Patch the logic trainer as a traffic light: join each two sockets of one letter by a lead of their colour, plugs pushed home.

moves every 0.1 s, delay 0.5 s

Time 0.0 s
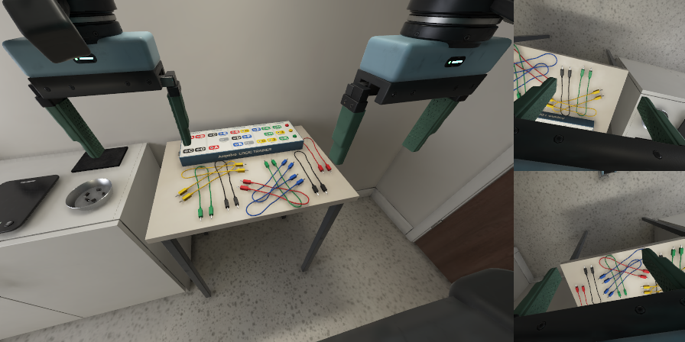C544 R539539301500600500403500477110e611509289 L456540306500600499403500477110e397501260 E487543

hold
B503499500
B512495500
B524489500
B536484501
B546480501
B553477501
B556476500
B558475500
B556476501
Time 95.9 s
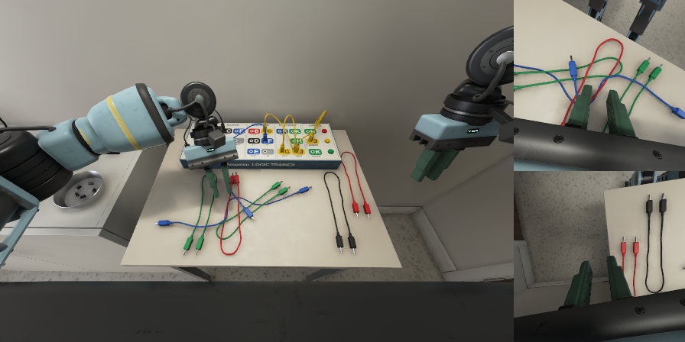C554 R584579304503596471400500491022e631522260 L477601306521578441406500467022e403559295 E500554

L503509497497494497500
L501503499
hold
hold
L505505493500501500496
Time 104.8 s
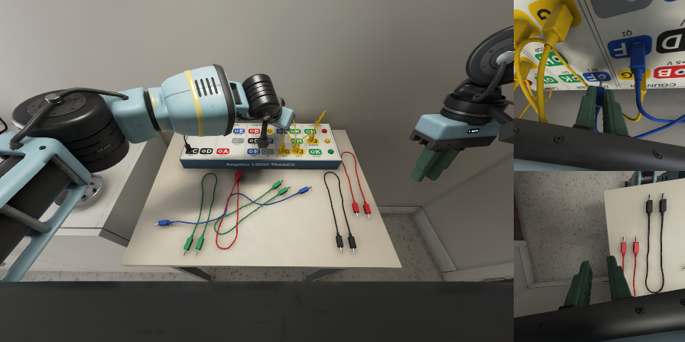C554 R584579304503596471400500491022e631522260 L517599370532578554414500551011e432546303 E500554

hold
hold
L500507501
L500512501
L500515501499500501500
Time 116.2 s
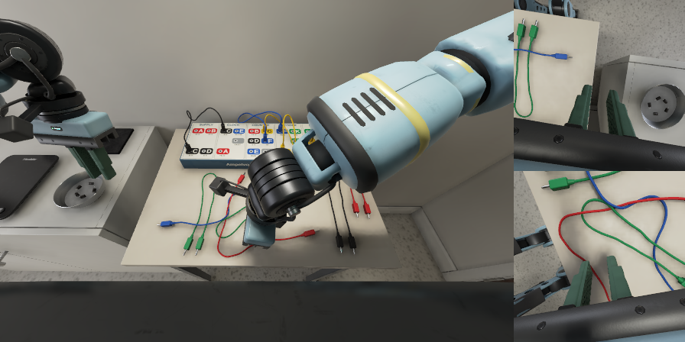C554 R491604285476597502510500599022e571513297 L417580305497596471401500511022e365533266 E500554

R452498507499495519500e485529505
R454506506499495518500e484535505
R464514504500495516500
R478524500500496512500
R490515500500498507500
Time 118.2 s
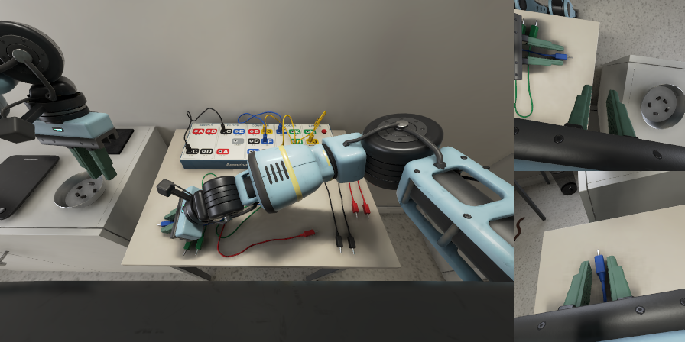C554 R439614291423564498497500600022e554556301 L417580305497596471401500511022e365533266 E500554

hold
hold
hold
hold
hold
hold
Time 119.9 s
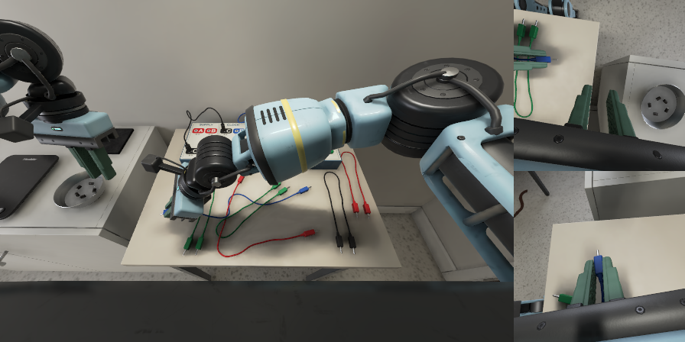C554 R445601295437577489482499598011e553538302 L417580305497596471401500511022e365533266 E500554

R533485517505487489500
R533484517506486489500
R533485517507486489500
R533486518508486490500
R532486519508486490500
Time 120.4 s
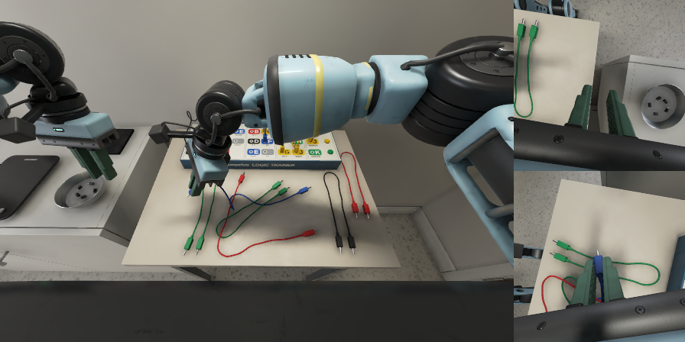C554 R462591304459589480456500590011e560531302 L417580306497596471401500511022e365533266 E500554

R531486520508486490500
R528487524508487491500
R523490529509487492500
R515496534510486492500
R506500537511486492500
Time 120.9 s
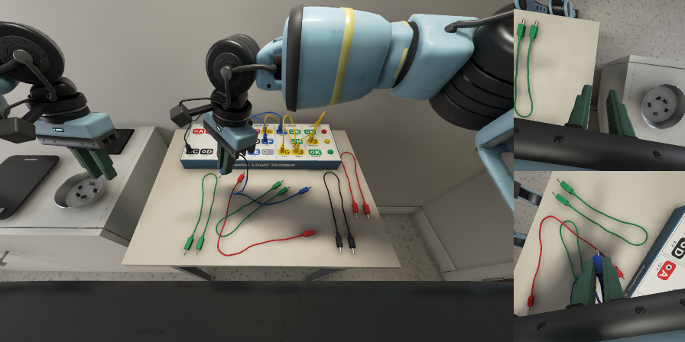C554 R480583313482597485434499575011e564524301 L417580306497596471401500511022e365533266 E500554

R497503539511486493500e476497499
R491506538511486494500e473502500
R488507537512486494500e472505500
R487508537512486495500
R487509537512486496500
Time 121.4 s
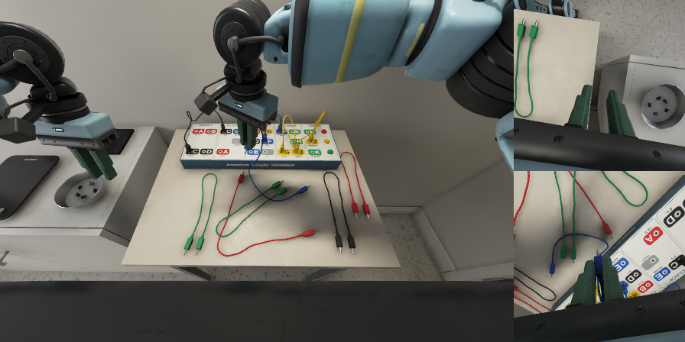C554 R492578329499600499417500556011e564518300 L417580306497596471401500511022e365533266 E500554

R486510537512486497500
R486511536513486498500
R487514534513486498500
R488519531513486498500
R490524524511488499500
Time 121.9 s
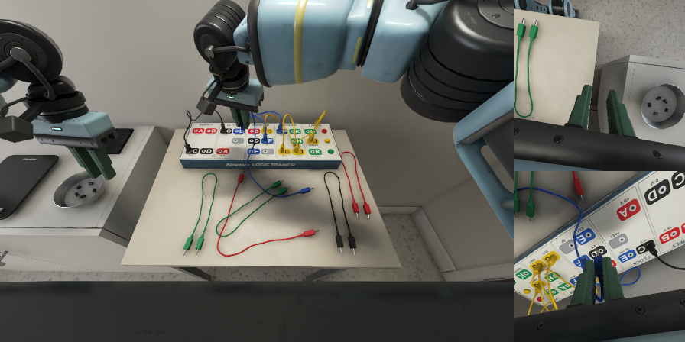C554 R487581349508598521405501532011e551519299 L417580305497596471401500511022e365533266 E500554

R494527514509492500500
R497523505506495501500
R499512500
hold
R500500500500500500500
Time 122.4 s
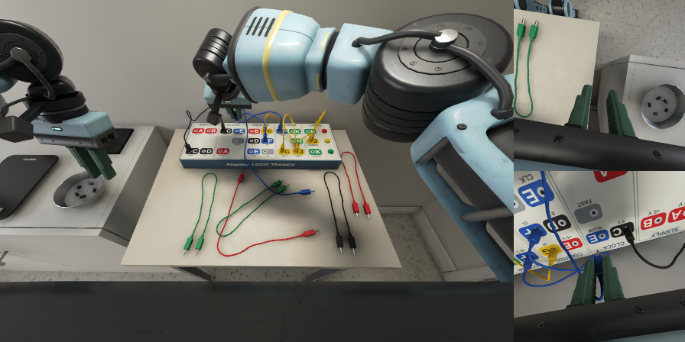C554 R481589367504590544400501507011e541527299 L417580305497596471401500511022e365533266 E500554

R500501500
R500503500
R499507499
R499509499
R499509500
R500507501
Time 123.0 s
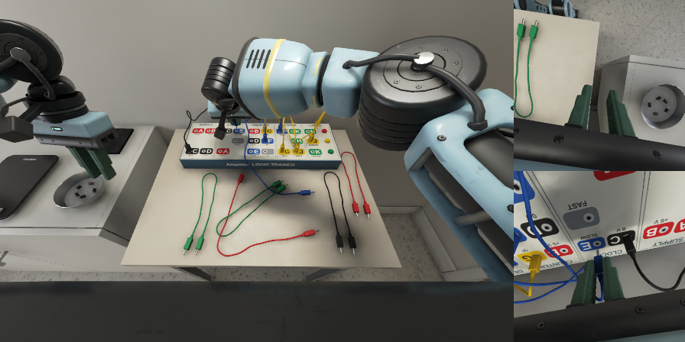C554 R480596370500587550400500501011e542532300 L417580305497596471401500511022e365533266 E500554

R500504501
hold
hold
R500506501
R500511501
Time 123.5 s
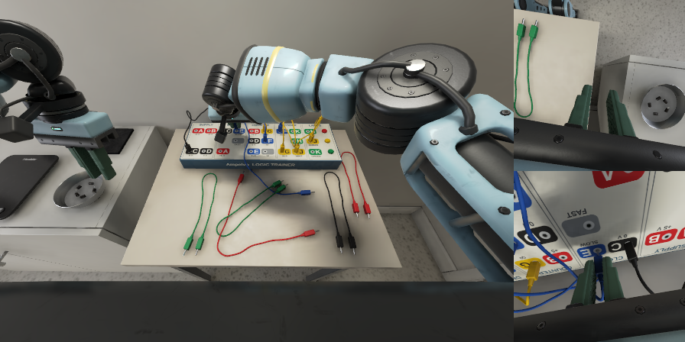C554 R479600369501587550400500501011e541533300 L417580305497596471401500511022e365533266 E500554

R500514501
R500515502499500500500
R500513502
R500512502
R500506501
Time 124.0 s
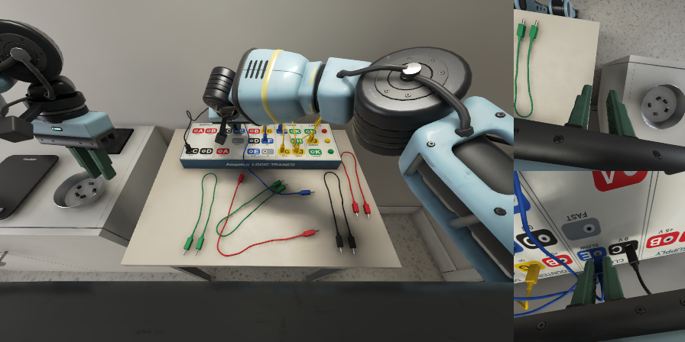C554 R479601369500587550400500501011e541534300 L417580305497596471401500511022e365533266 E500554

R500501501500500500500
R500499500
hold
hold
R500499501500500500511
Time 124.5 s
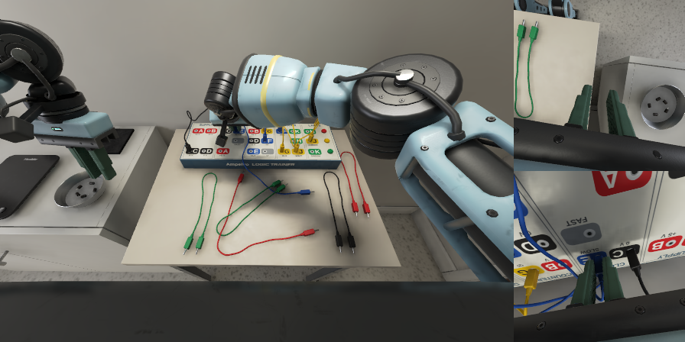C554 R479603370500587550400500501011e540536301 L417580306497596471401500511022e365533267 E500554

hold
hold
hold
R500498498 L503501500500501500500
R500486491497500500500 L515503502502504500500
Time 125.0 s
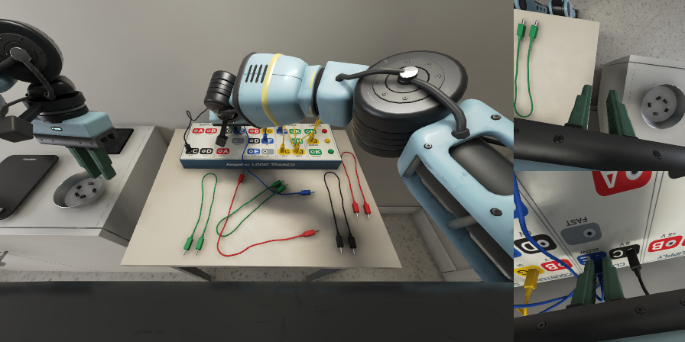C554 R479602369500587550400500501013e541535300 L417580305497596471401500511022e365533266 E500554

R502474483494500500500 L530505504503508500500e513496518
R510467475492500500500 L542507506504511499500e520495526
R519467470491499500500 L548508507504512499500e525496529
R531475469490499500500 L549509506504513499500e528498530
R540483471490499500500 L550508506505513498500
R546493473490499500500 L550509506505513498500
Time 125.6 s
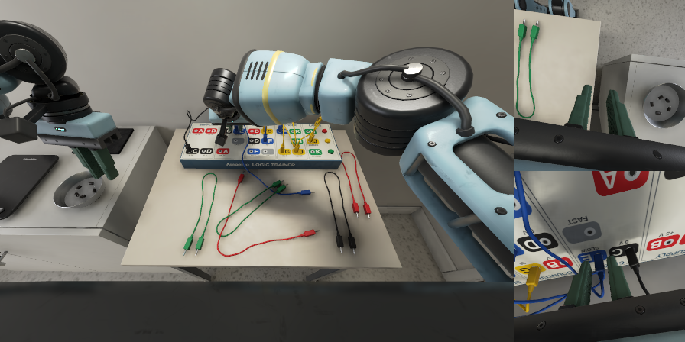C554 R479600368500588548400500501022e542533300 L419580306496596472401500513022e367533268 E500554

R547495475490499500500e548490494 L550508507505513498500
R548499474489499500500e547492491 L550509507504513498500
R549499474489499500500 L550509507504513497500
R549498475490499499500 L550509507504513497500e538501519
R549499475490499499500 L551509507504513497500
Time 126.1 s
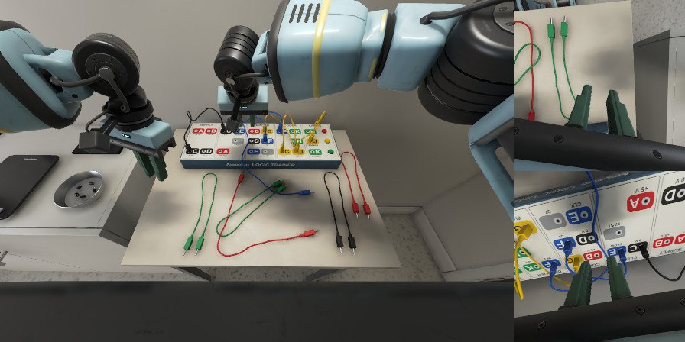C554 R492585352500594534400500499022e560520300 L444585309493598480407500536022e381531283 E500554

R549499474489499499500 L551509506504513497500
R549499474489499499500 L550511506504513496500
R549498475490499499500 L548514506504513496500
R549498475490499500500 L543520504503513496500
R549498474490499500500e536503474 L527525500503510497500
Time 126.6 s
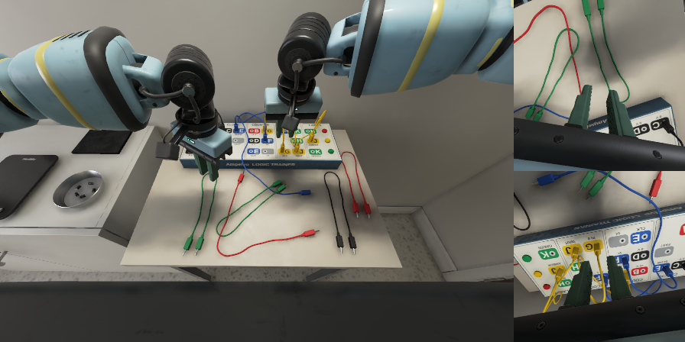C554 R518583339499599517400500497022e586516295 L472590313493599490418500558022e402532296 E500554

R548498474490499499500e531501474 L509528497503507497500
R547498474489499498500 L499518497501504498500
R548497475489499499500
R549498475490499499500
R548498475490499499500
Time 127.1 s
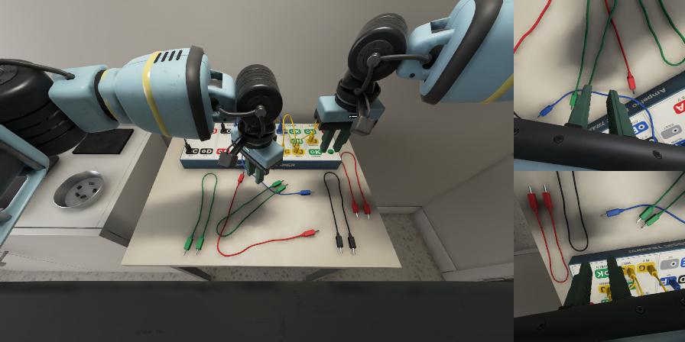C554 R544582325500600499400500494022e608519284 L498597316498600498435500576022e424538303 E500554

R541498478491499499500
R533499483493499499500e513504481
R519500491
R506500497499500499500 L500500500
hold
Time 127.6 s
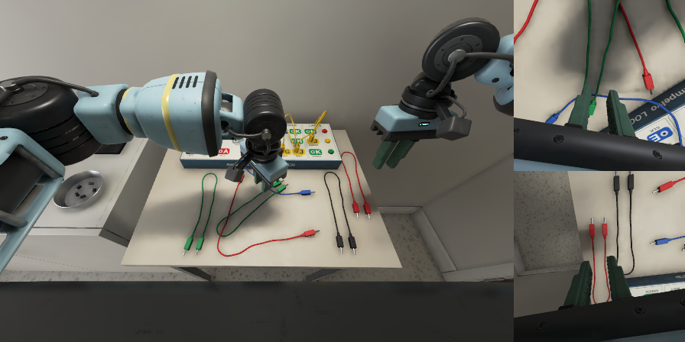C554 R570580311501598480400499492022e625522268 L500605315500600500441500580022e425542303 E500554

hold
L500511501501499500494e501502500
L500521501501497500500
L500523501500497500500
L500519501
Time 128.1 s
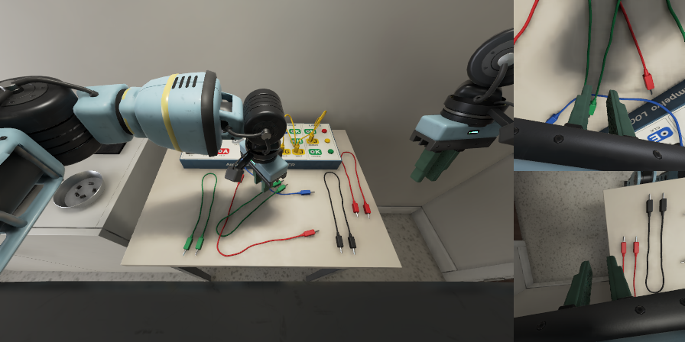C554 R585580304502596471400499491022e632525260 L500605315500600500441500580022e425542303 E500554

L500516500
L500514500
L500508500
hold
hold
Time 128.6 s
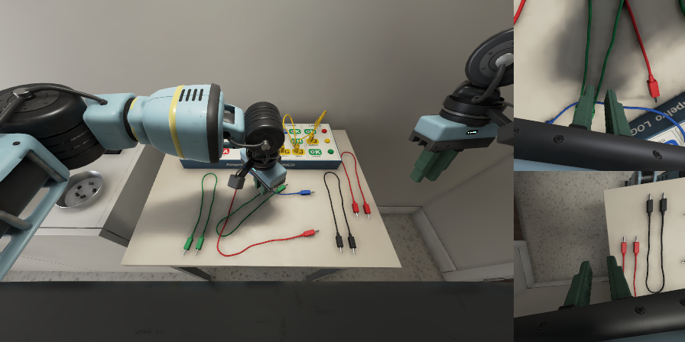C554 R584580304503596471400500491022e631525260 L500612315500600500438500579016e425545303 E500554

L500500500500500500484
hold
hold
hold
hold
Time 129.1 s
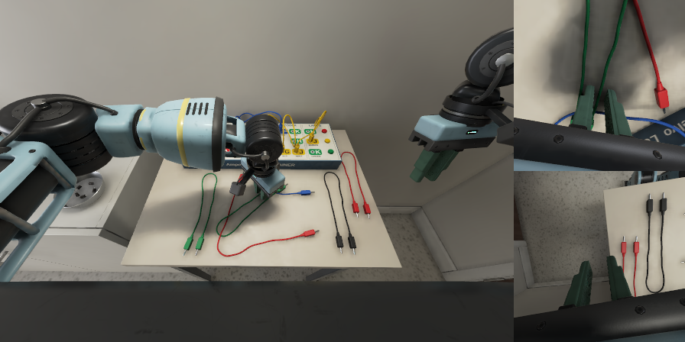C554 R584580304503596471400500491022e631525260 L500617315500600500438500579016e426548302 E500554

hold
L499489499500496500500
L497479497500491500500
L496476497500486500500
L495477497500483500500
L494478497499481500500
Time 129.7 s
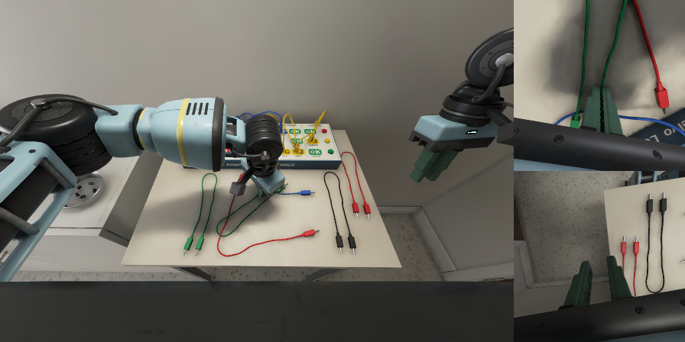C554 R584580304503596471400500491022e631525260 L500617315500600500438500579002e426548302 E500554

L492478497499480500500
L491479497500480500500
L489481497500481500500
L486483497500481500500
L483484497500481500500e484489496
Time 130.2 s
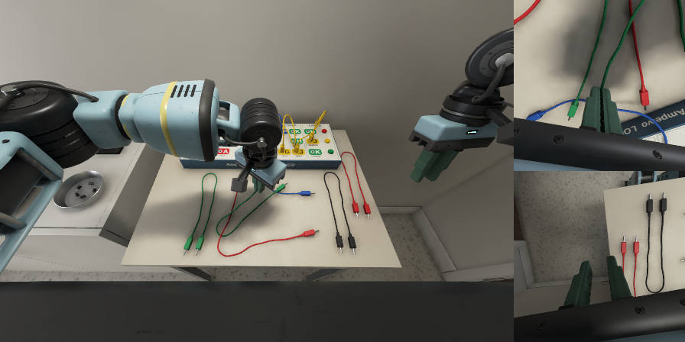C554 R584580304503596471400500491022e631525260 L498607314500600501422500563002e423543302 E500554

L482487497500481500500e482489495
R500499500 L480489497499480500500e480491494
L479491497499480500500
L478494496500481500500
L478495497500481500500
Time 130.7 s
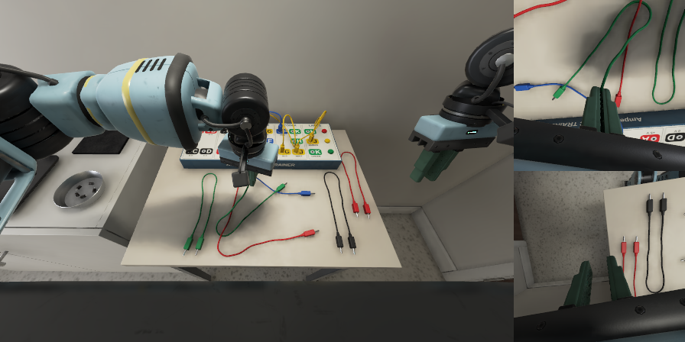C554 R584580304503596471400500491022e631525260 L492596312500600501405500530002e417538301 E500554

L478496497500481500500
L478498496500481500500
L477499495500481500500
L477500495500481500500
L478501494499480500500
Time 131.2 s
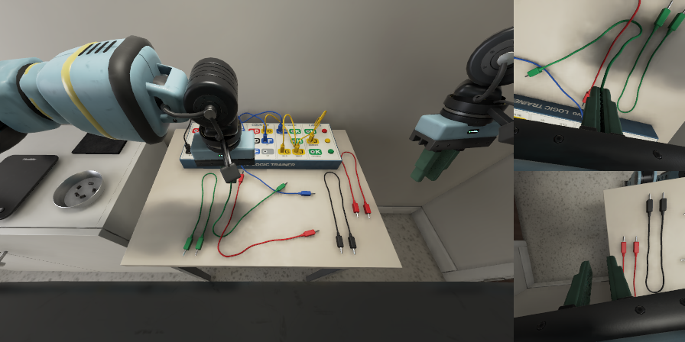C554 R584580304503596471400500491022e631525260 L481591310500600500400500493002e406533298 E500554

L478502493499480500500e481498488
L478503492500481500500
L479503492500481500500
L480505490500481500500
L481505489500481500500
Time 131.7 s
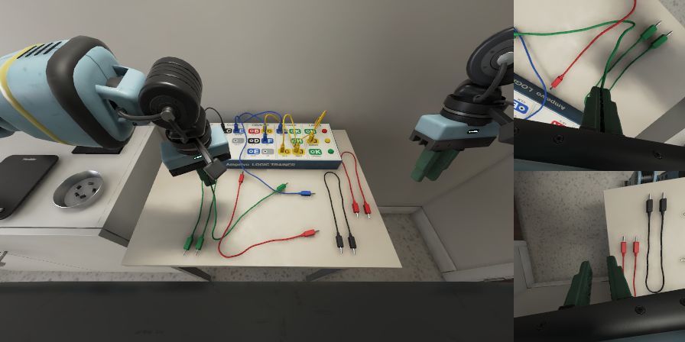C554 R584580304503596471400500491022e631525260 L469590308500600501409500458002e394533293 E500554

L482505488500481500500
L482506486499481500500
L483506486499481500500
L483507486500480500500e483502484
L484508485500480500500e485500484
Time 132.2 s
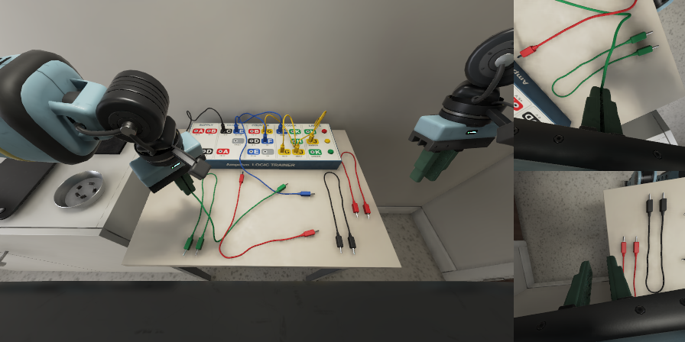C554 R584580304503596471400500491022e631525260 L457592303500600501431501428002e383534286 E500554

L485510485500481500500
L487512487500481500500
L491516489499481500500
L495518492500481500500
L501521496500481500500
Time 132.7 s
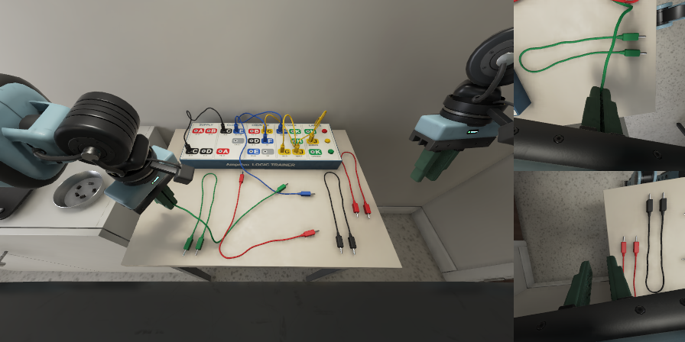C554 R584580304503596471400500491022e631524260 L448595296500600500462500408002e374535277 E500554

L505522499500481500500
L508521501500481500500
L509520503500481500500
L510520504500484500500e509509511
L509518503500488499500e509508509
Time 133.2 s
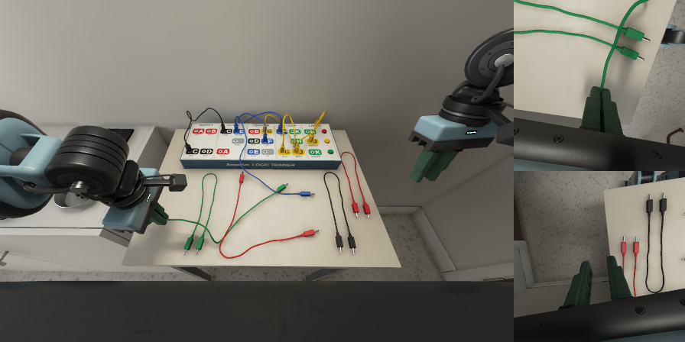C554 R584580304503596471400500491022e631525260 L443604290500600500497500400002e369539271 E500554

L506511502
L502504500500498500500
L500500500
hold
hold
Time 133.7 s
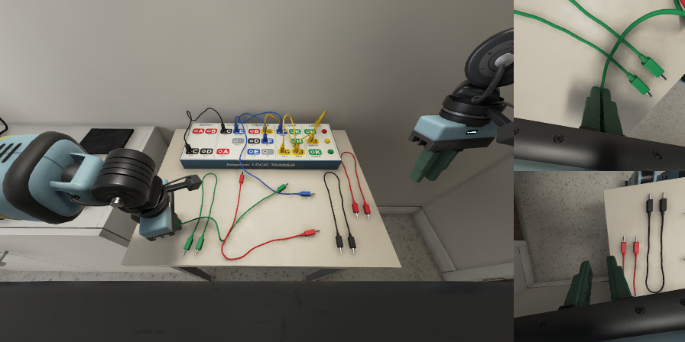C554 R584580304503596471400500491022e631525260 L447615291500600500530500405002e373545276 E500554

L500500500500500500520
hold
hold
hold
L500496500
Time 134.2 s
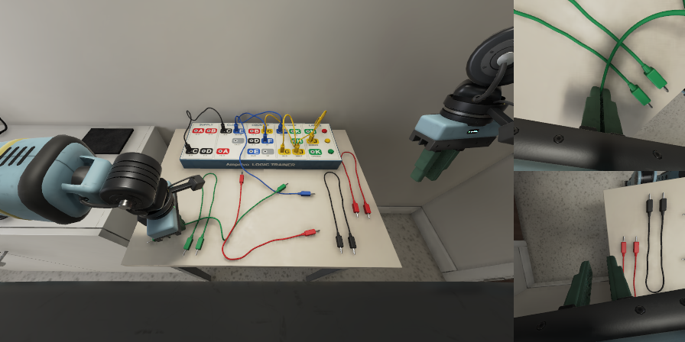C554 R584580304503596471400500491022e631525260 L448617291500600500533500406002e374547277 E500554

L500490500
L500486500
L500485500
L500489500
L500495500
